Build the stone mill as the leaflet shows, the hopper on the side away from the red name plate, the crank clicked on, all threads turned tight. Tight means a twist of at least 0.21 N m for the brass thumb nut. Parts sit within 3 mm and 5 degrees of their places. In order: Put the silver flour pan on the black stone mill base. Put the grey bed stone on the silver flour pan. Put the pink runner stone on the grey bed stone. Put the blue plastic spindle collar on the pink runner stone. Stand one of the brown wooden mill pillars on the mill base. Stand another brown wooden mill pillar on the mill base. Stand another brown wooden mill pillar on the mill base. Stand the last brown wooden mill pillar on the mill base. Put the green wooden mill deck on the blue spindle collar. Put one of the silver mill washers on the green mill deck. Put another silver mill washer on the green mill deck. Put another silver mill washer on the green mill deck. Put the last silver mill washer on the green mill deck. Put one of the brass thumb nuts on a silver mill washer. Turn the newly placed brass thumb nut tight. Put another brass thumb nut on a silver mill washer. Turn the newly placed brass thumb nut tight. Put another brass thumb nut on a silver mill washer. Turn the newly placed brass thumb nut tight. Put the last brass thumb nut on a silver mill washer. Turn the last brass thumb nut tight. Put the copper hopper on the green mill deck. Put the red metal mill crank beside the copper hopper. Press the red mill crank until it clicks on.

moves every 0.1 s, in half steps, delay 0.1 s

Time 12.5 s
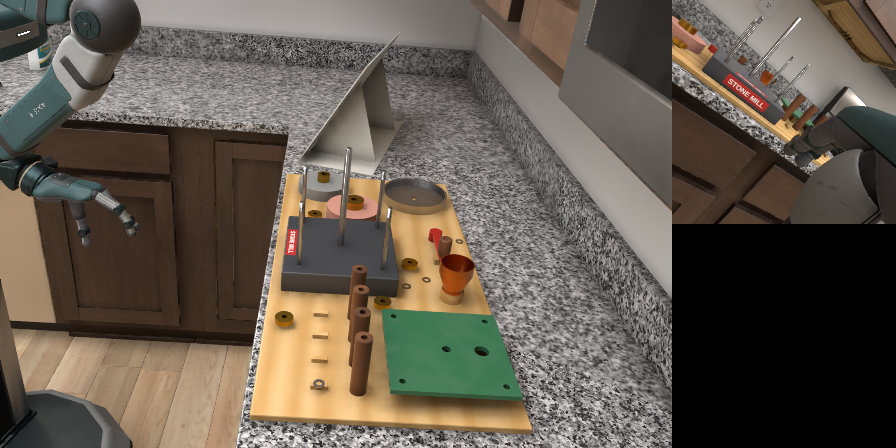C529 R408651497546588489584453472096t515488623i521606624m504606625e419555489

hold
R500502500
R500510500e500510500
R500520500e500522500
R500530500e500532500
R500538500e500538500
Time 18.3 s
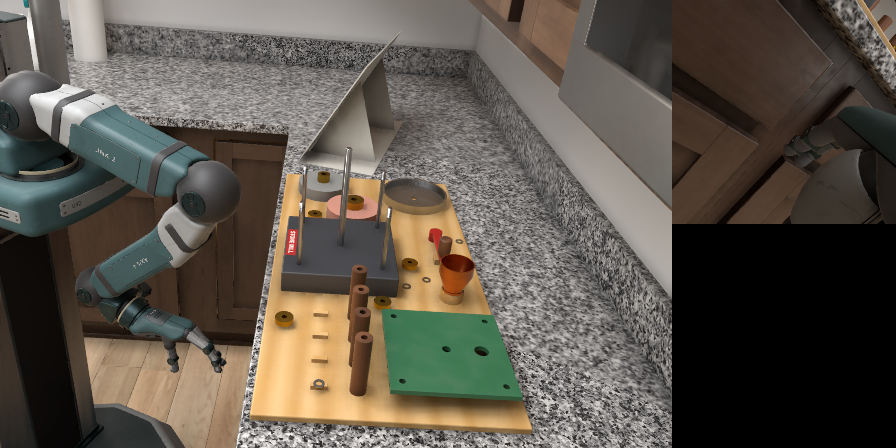C529 R448710476544588483579453462096t515488623i521606624m504606625e458614470

B501500418
B501500416
R500500500500500500500 B501500415
B501500415
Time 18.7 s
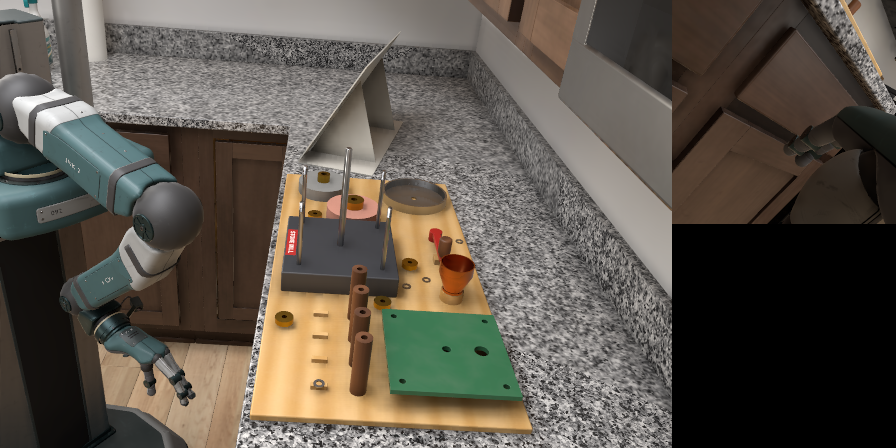C529 R438710458539588473568453444096t515488623i521606624m504606625e447614449

R500500500 B500500416
B500500418
B501500422
B501500425
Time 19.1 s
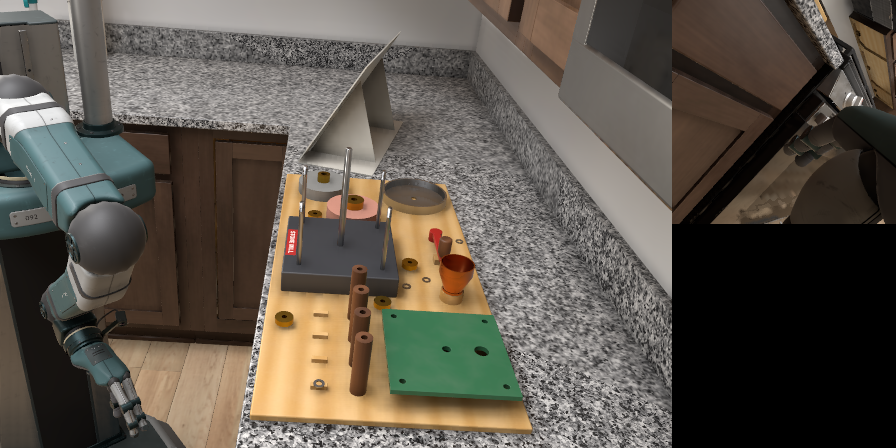C529 R424710442531588465552453429096t515488623i521606624m504606625e431614432

B501500430
B501500436
B501500443
B500500450
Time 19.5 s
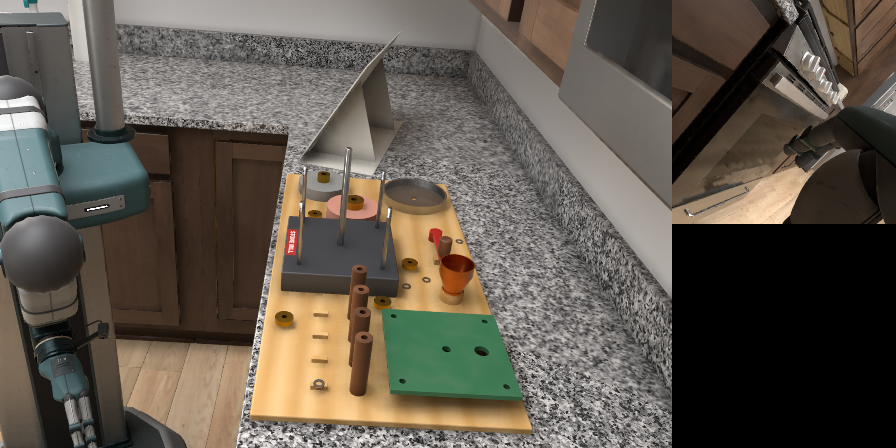C529 R411710432524588459537453420096t515488623i521606624m504606625e414614420

B500500457
B500500466
B500500475
B500500484
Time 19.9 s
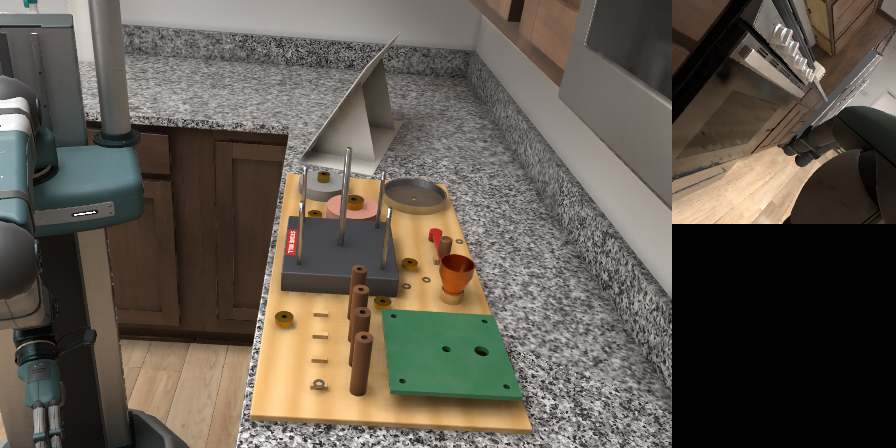C529 R401710427519588457528453416096t515488623i521606624m504606625e403614415

R502500501
R502500501
hold
R500500500500500500500
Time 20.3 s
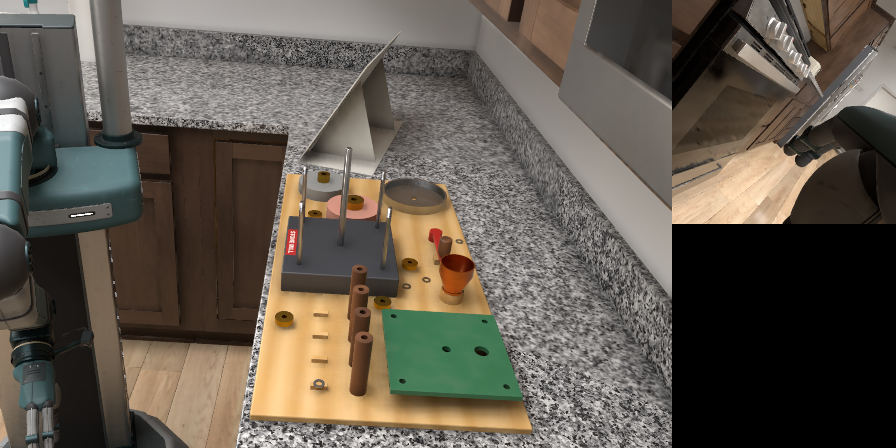C529 R400710427518588456526453416096t515488623i521606624m504606625e400614414

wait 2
E506499
E526495
E557490
E592484
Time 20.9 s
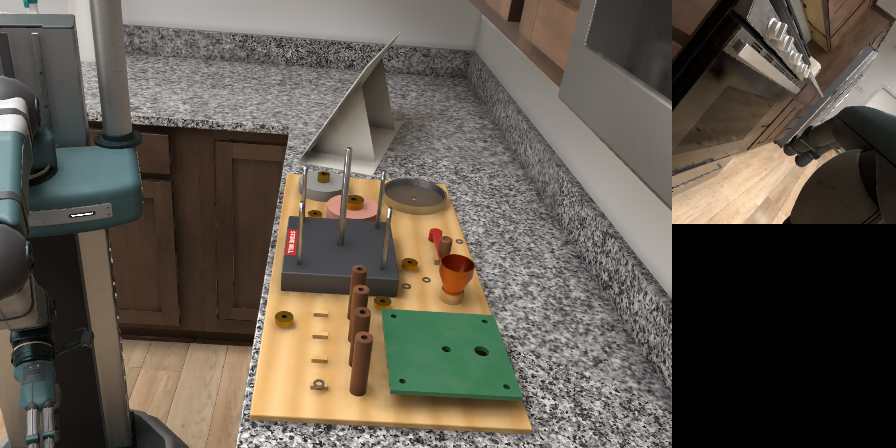C529 R400710427518588456526453416096t515488623i521606624m504606625e400614414

E621478
E641475
E647474
E639475
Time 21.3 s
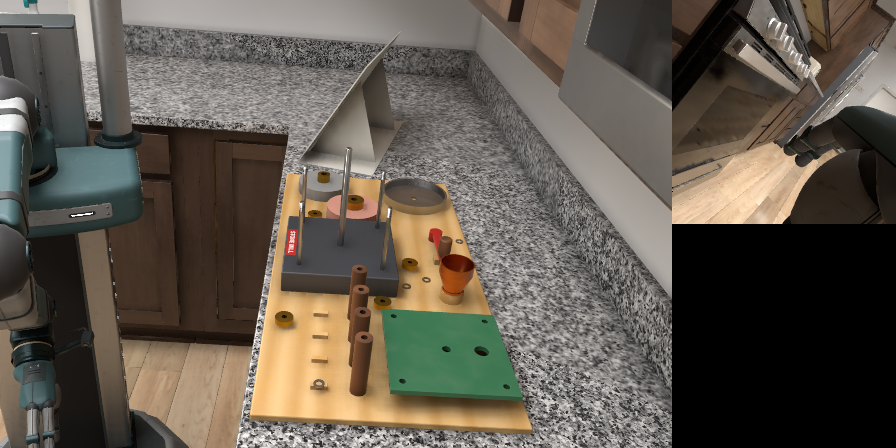C529 R400710427518588456526453416096t515488623i521606624m504606625e400614414

E618479
E587484
hold
hold
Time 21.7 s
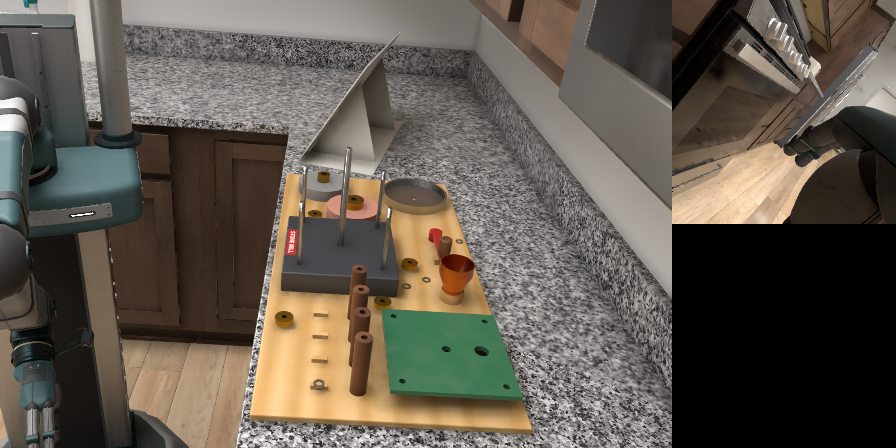C529 R400710427518588456526453416096t515488623i521606624m504606625e400614414

hold
hold
hold
hold
hold
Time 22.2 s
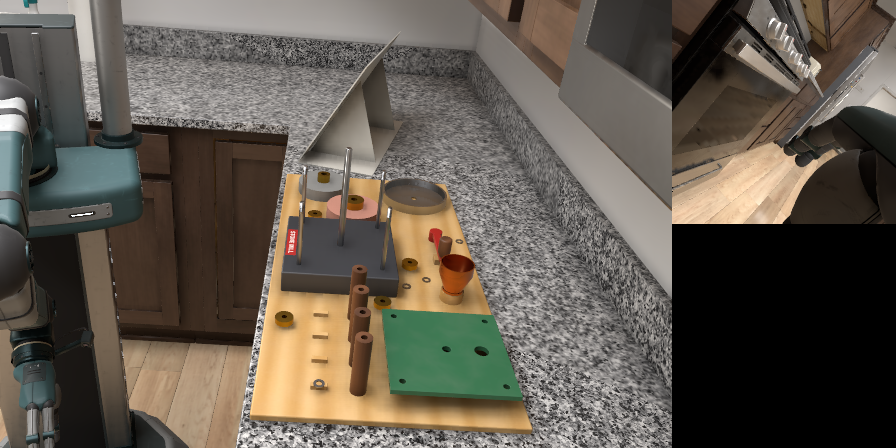C529 R400710427518588456526453416096t515488623i521606624m504606625e400614414

R489492492500506500500t500508501i500493501m500492500
R475482481500512500500t500512501i500488501m500488500
R456466462500520500500t500512501i500486501m500488500
R445454443500526500500t500512500i500489500m500488500
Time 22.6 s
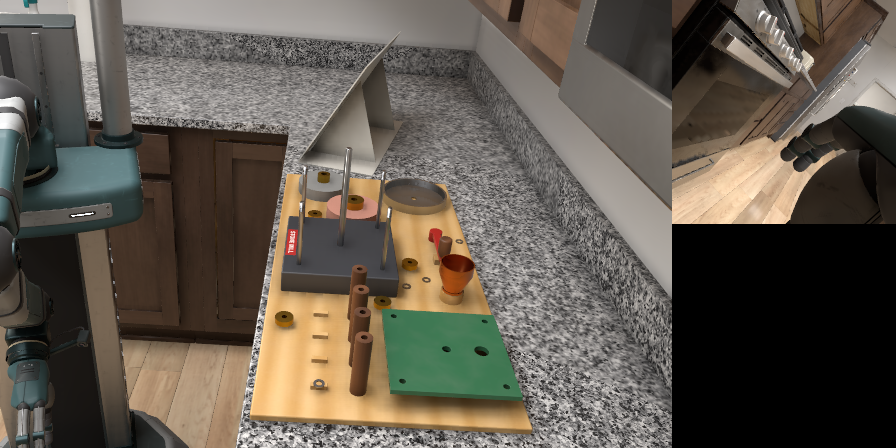C529 R397707424516588455521453414084t515497624i521596626m504597625e397612412

R449444427500524500500t500512500i500489500m500488500
R461440415500518502500t500512500i500489500m500488500
R482438408502510502500t500512500i500489500m500488500
R504438406502502502500t500511500i500488500m500488500
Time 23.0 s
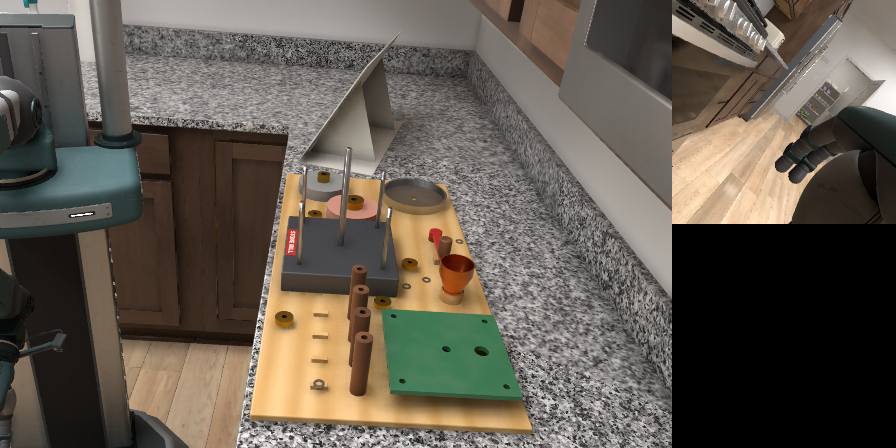C529 R387696408508588454508453412057t515511624i521582626m504583625e384592408

R529438411500494502500t500510500i500488500m500488500
R548438418500490500500t500509500i500487500m500488500
R562438428500486500500t500509500i500494500m500489500
R574438438500484502500t500510500i500493500m500495500
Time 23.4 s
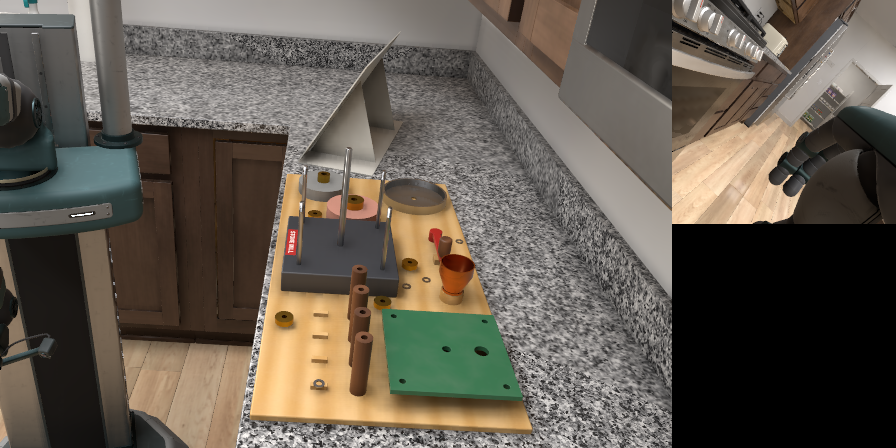C529 R394683390510589455512454412030t515523625i521567626m504568626e385567413

R581438448500482502500t500503499i500495499m500498499
R589438457500482500500t501516495i499485496m500494498
R592438468502480500500t500505499i500496499m500498500
R595438476502480500500t501516495i500491497m500494498
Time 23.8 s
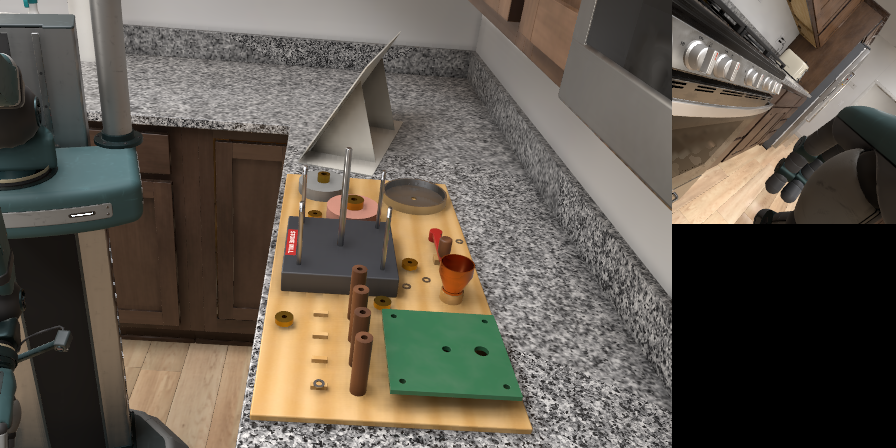C529 R412670379515589457524455414010t516535622i521556624m504562624e393549423

R599440485500480500500t499495502i501507502m500502501
R600440493500480500500
R599440501500480500500
R600440509500480500500
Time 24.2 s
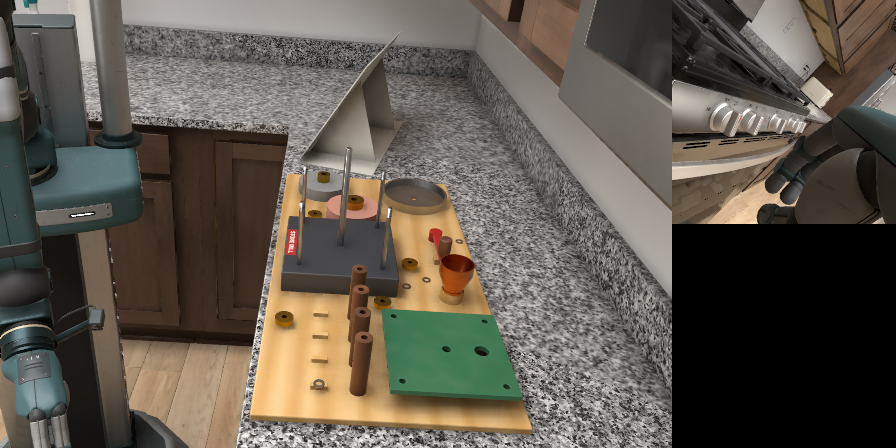C529 R429659376519590460535456418010t515535623i521560625m504562625e399538435

R599442516500480500500
R598442522500480500500
R597444530500480500500
R598444536500478500500
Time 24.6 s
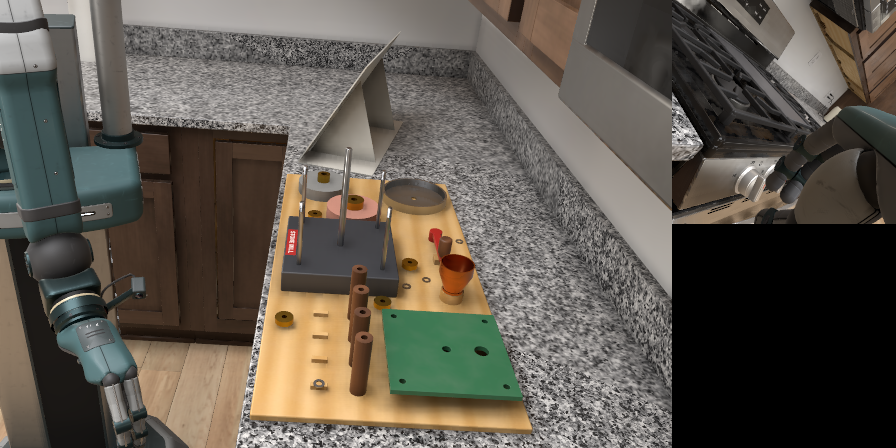C529 R452645380525590464549456425016t515532624i521562625m504563625e403530446

R595444542502478500500
R592446547502480500500
R589446554500480500500
R587448558500478500500
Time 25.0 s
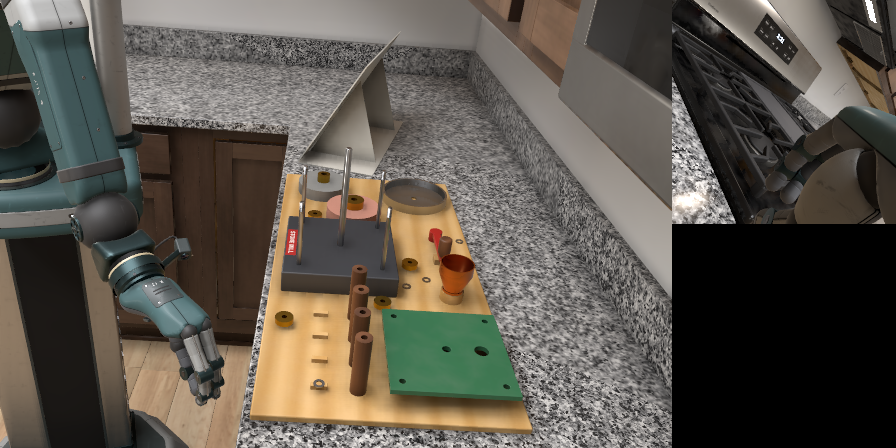C529 R472633389530590468559457432016t515532624i521562625m504563625e405525456

R586448564500478500500
R583450569500480500500
R579452571502480500500
R576454576502480500500
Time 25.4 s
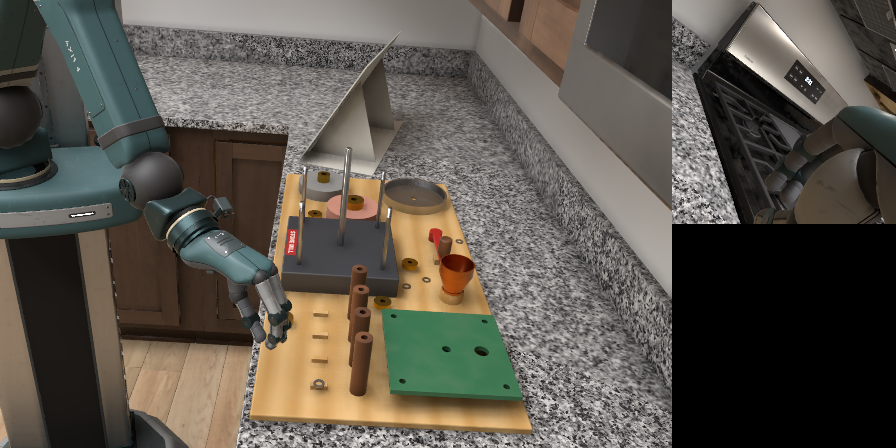C529 R489623402534590473569457442016t515532624i521562625m504563625e405521465

R573454580500478500500
R571456584500478500500
R568458589500478500500
R564460592502478500500
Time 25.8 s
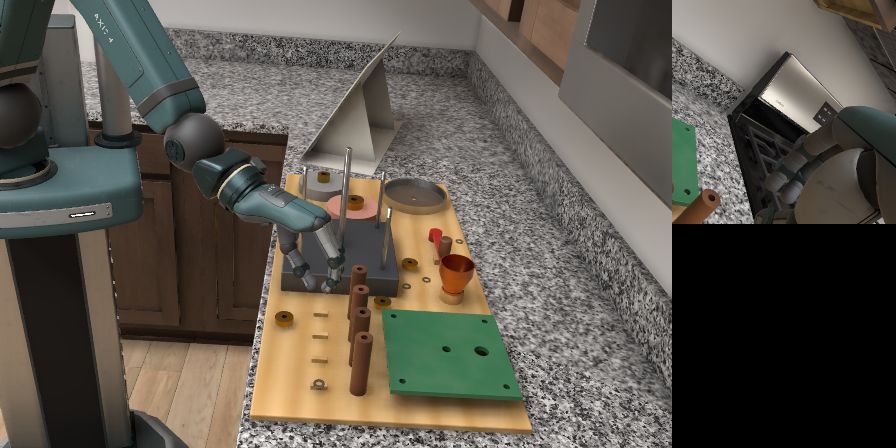C529 R504613418537590478577457453016t515532624i521562625m504563625e405518472

R559462594502480500500
R557464597500478500500
R553468601500478500500
R550470604500478500500
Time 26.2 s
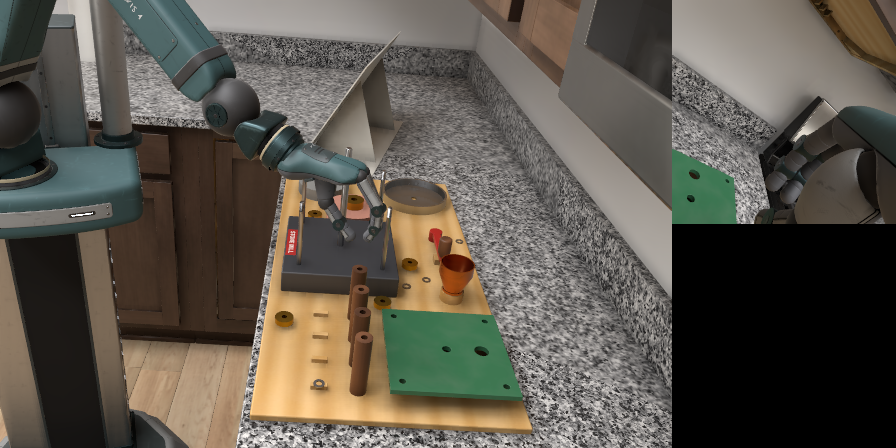C529 R515607435539591483583458464016t515532624i521562625m504563625e405517478

R546474606502480500500
R544476607502480500500
R540482609500478500500
R537486612500478500500
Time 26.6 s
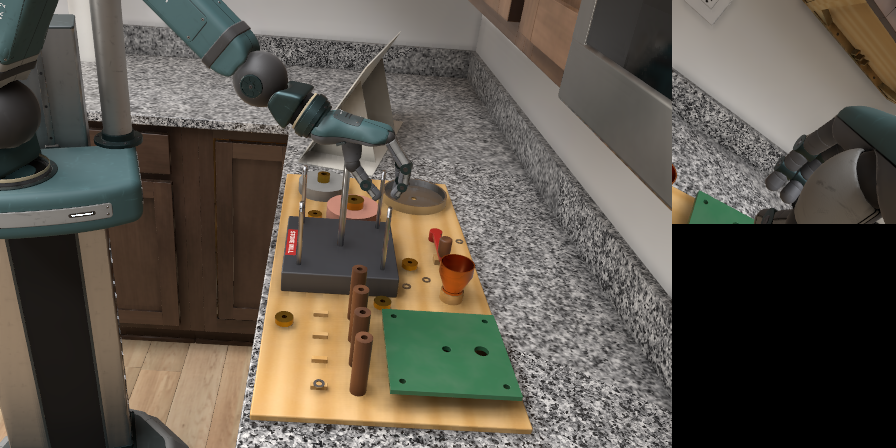C529 R526600459541591491588458478016t515532624i521562625m504563625e406517484

R533488614500478500500
R531492615500478500500
R527500615500480500500
R524506608502482500500
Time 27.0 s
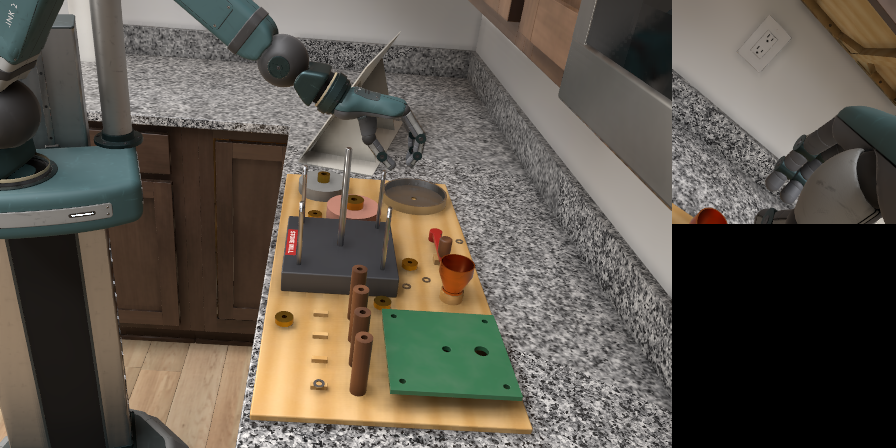C529 R533598482541591496591458493016t515532624i521562625m504563625e409517489

R515504571502488500500
R504500530
hold
hold
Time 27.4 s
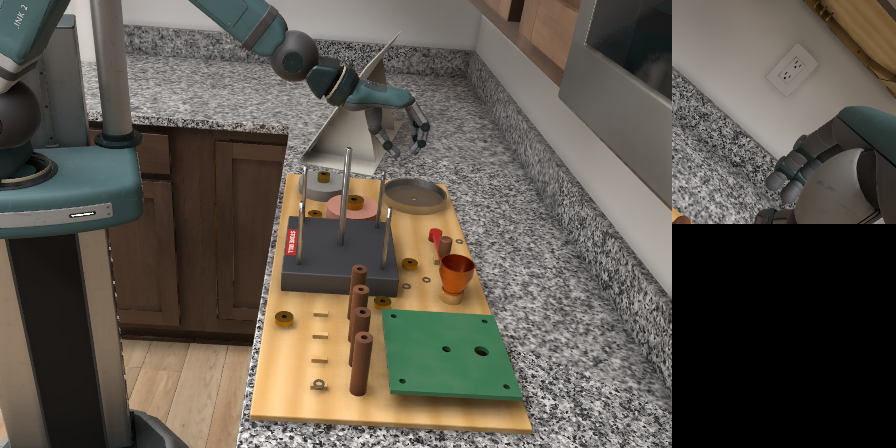C529 R535599494541591500591459499016t515532624i521562625m504563625e411519492

R507508547500492500500
R514518591500484500500
R516528611500480500500
R514534611500480500500
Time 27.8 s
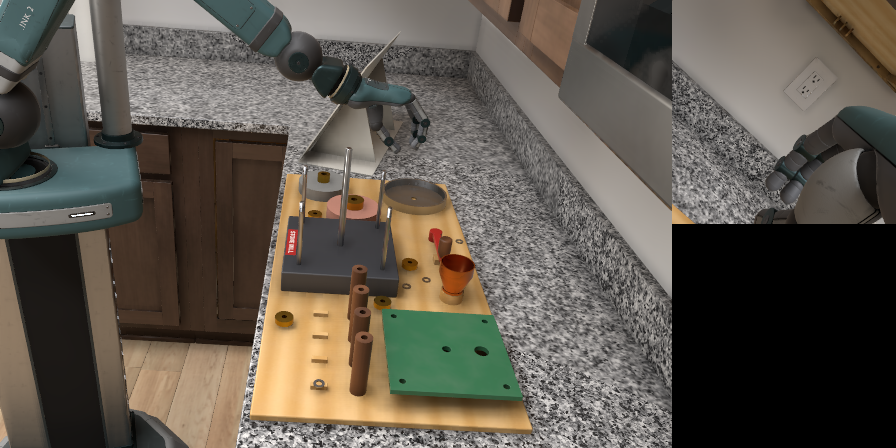C529 R537602506541591503591459506016t515532624i521562625m504563625e413520494

R510540608500482500500
R505548604500482500500
R503558603500484500500
R500566597500484500500
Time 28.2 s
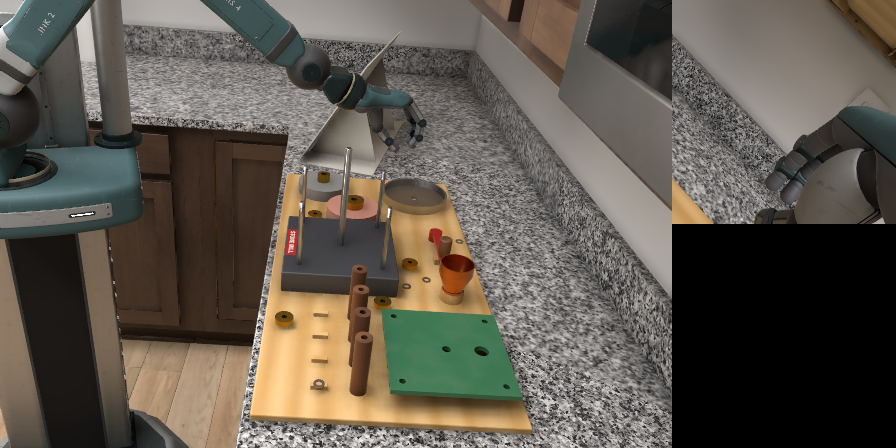C529 R539611528540591507589459518016t515532624i521562625m504563625e420525501

R497572591500486500500
R495578586502486500500
R491584578502488500500
R488584569500490500500
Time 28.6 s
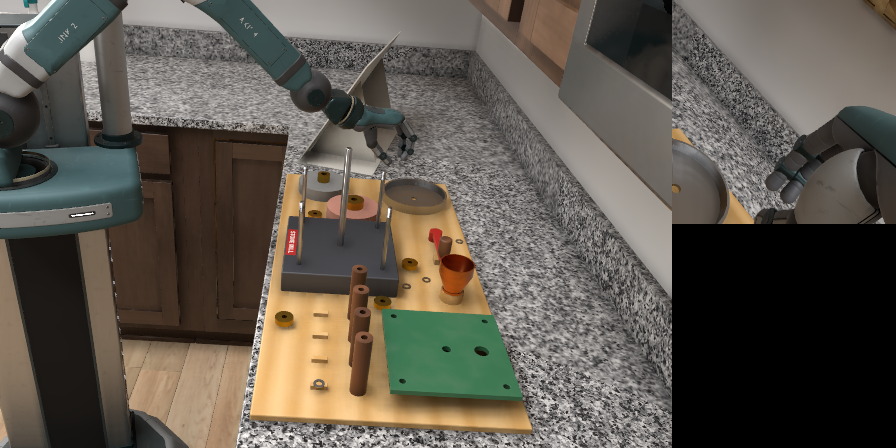C529 R539627547539591512587459527016t515532624i521562625m504563625e429533509

R486576553500492500500
R486562541500494500500
R490544528500496500500
R494528517500498500500
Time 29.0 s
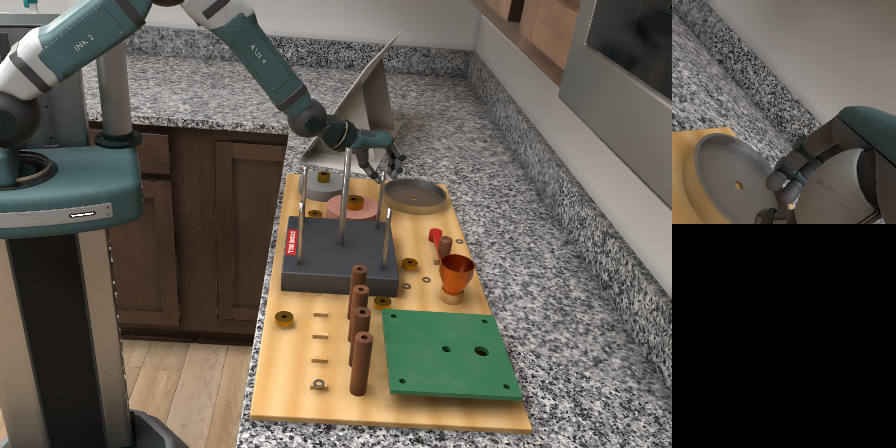C529 R537642557538592514586460532016t515532624i521562625m504563625e435541515

R497512507
hold
hold
hold
R507510503
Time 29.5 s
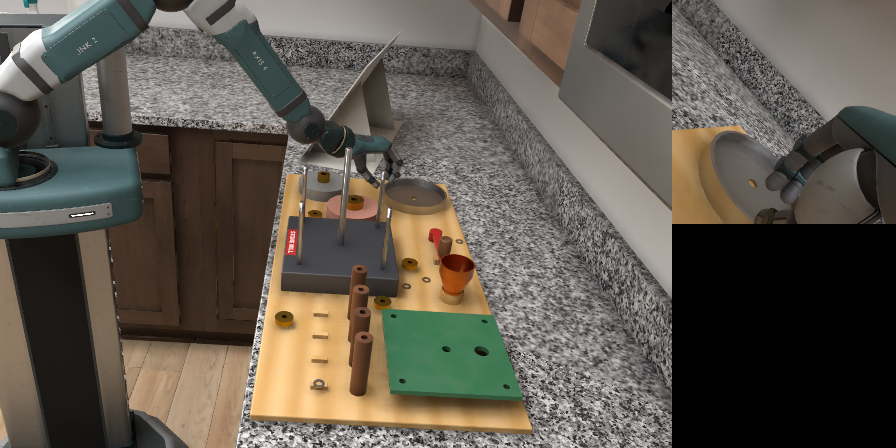C529 R536644559538591514585460533016t515532624i521562625m504563625e436543517

R513524504500500498500
R515536504
R514540502
R508534501
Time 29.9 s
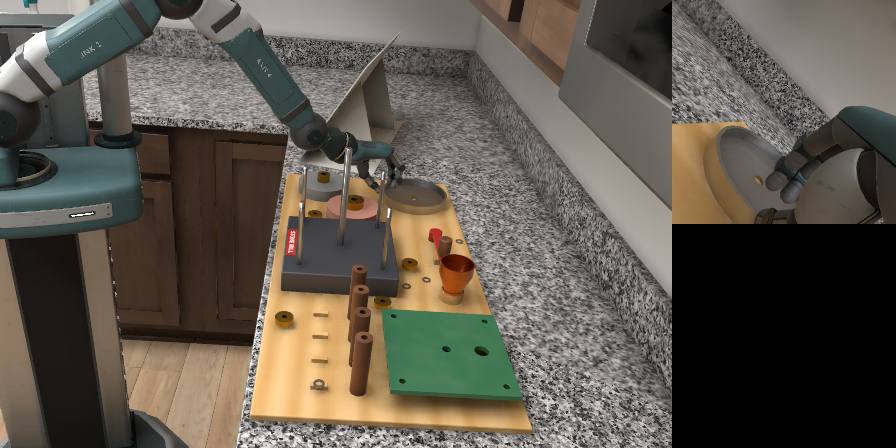C529 R538648559538591514585459533016t515532624i521562625m504563625e439547518

R502522500
R498510500
R498504500
hold
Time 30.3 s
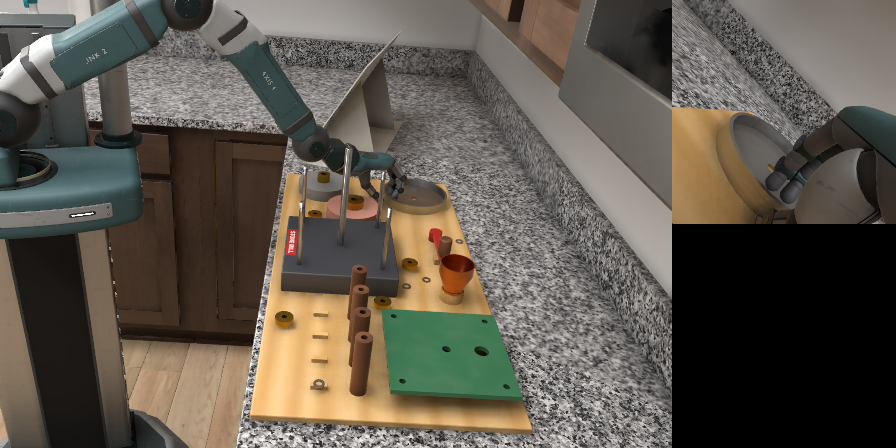C529 R539654559539591514585459533016t515532624i521562625m504563625e441551518

hold
Rt501504500i500495500m500495500
hold
Ri500495500m500495500
Rt500503501i500494500m500495500
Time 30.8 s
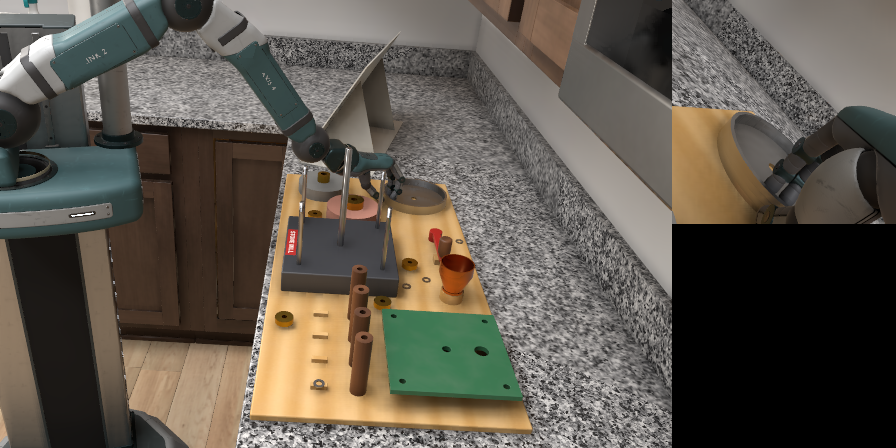C529 R539654559538591514585459533009t515535624i521558625m504559625e441551518

Rt500503501i500495500m500495500
Rt500504500i500494500m500495500
Rt500502500i499498500m500499500
Rt502517493i498488495m500495497
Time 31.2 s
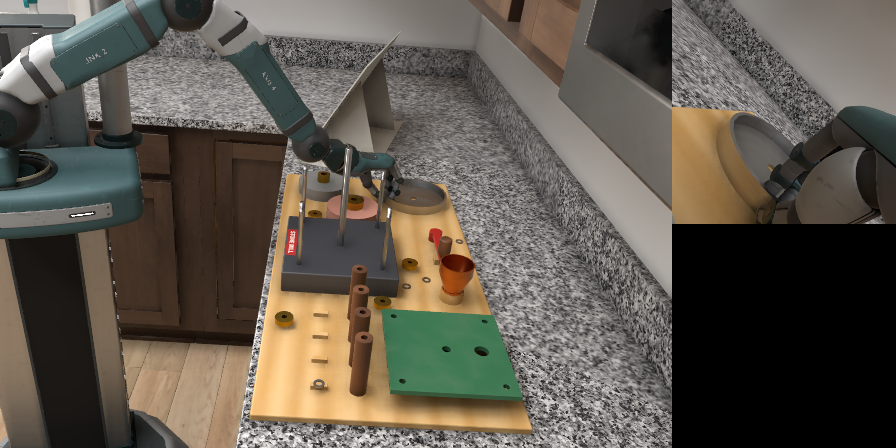C529 R539654559539591514585459533003t515537625i522554626m504554626e441551518

Rt504533483i498478488m501490493
Rt506543473i498472482m501485491
Rt506540475
Ri498471483
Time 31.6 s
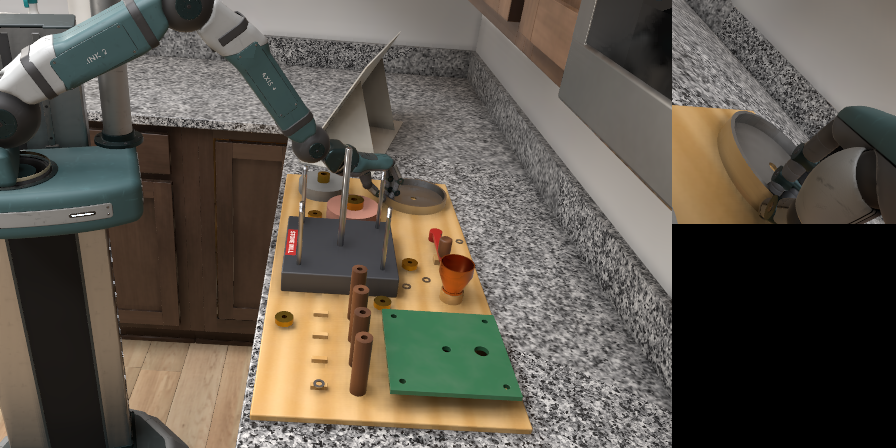C529 R539654559538591514585459533000t516541623i520553625m504554625e441551518

Rt505538476
Rt505538477m501484491
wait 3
R500496498
hold
hold
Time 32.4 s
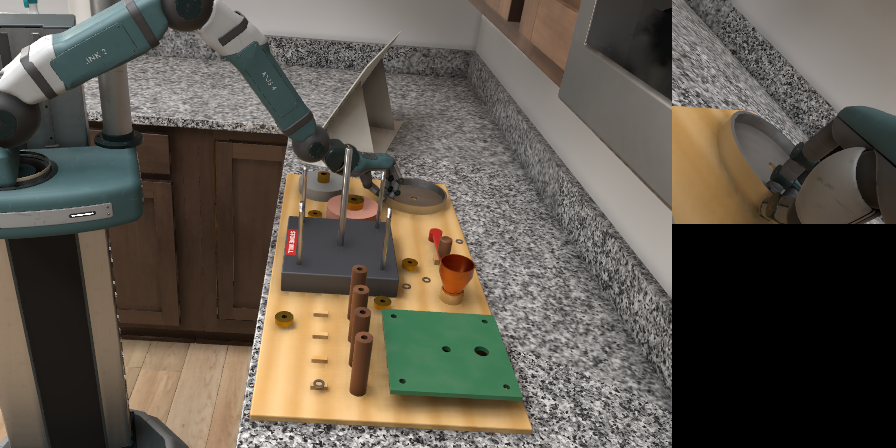C529 R539654559538591514585459533000t516541623i521553625m504554625e441551518

hold
R500488500
R498474500
R498456500
R498438500
